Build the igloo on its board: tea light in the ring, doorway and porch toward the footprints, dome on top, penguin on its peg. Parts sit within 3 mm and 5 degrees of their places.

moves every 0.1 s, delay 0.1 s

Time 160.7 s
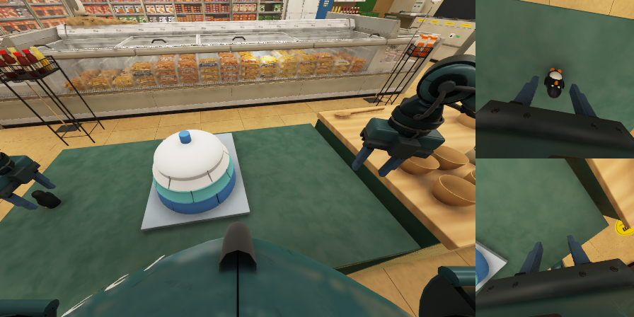C546 R584579316500600500594500466049e633530259 L349612314500600500492500600062e367541243 E500546

L500508500
hold
hold
L500500500500500500460
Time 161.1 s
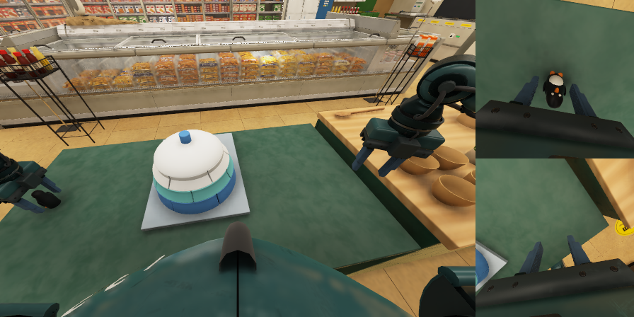C546 R584579316500600500594500466049e633530259 L349616314500600500492500600062e368542244 E500546

L499500500500500500460
L499500500500500500460
L500500500500500500460
L500500500500500500461
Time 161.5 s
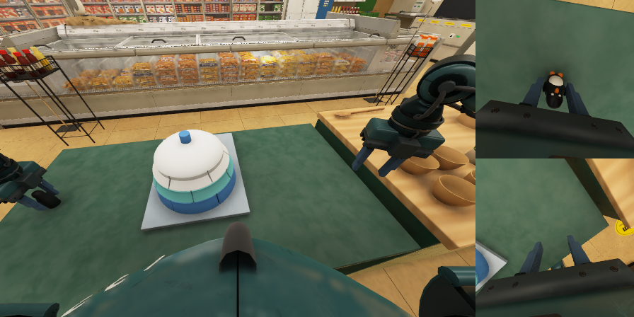C546 R584579316500600500594500466049e633530259 L349616314500600500492500600040e368542244 E500546

hold
L500500500
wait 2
L500497500
L500492500
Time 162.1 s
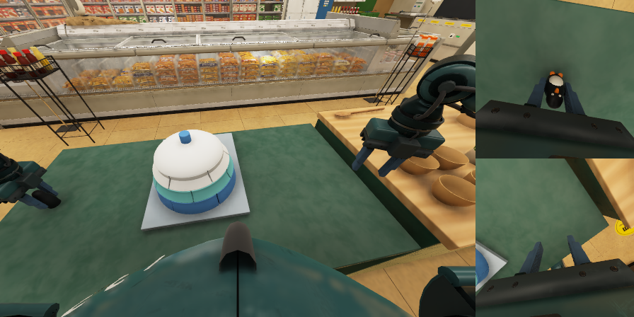C546 R584579316500600500594500466049e633530259 L349616314500600500492500600035e368542244 E500546

L500480500
L501468501
L504461504500502500500
L510463508500506500500
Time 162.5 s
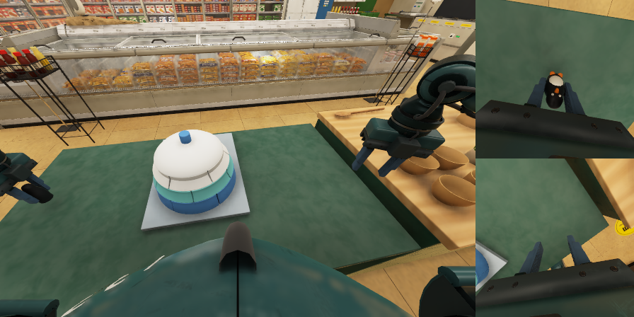C546 R584579316500600500594500466049e633530259 L349606315499600500492500600035e367541243 E500546

L521474518500511500500
L531486527500516500500
L537495531499520500500
L541499533500522500500
